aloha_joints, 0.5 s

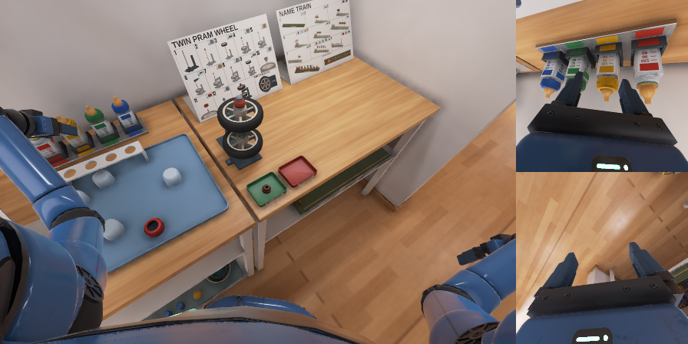R joints 56 27 78 0 -105 -56, 366 -642 711, 0 0 -100, 0 100 0, 94. L joints 53 42 83 22 -93 -30, 544 692 920, 59 16 -79, -27 96 0, 66. Torso joints 532. Base. Head 7 55. Camera 102 9 1447, 57 7 -82, 12 -99 0
[0.922, 0.725, 1.443, 0.379, -1.615, -0.526, 0.70, 0.979, 0.470, 1.356, 0.000, -1.826, -0.979, 1.00, 0.532, 0.000, 0.000, 0.000, 0.124, 0.959]

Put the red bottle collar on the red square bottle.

[0.843, 0.429, 1.932, 0.150, -1.639, -0.151, 0.70, 0.979, 0.470, 1.355, 0.000, -1.826, -0.979, 1.00, 0.532, 0.000, 0.000, 0.000, 0.123, 0.959]
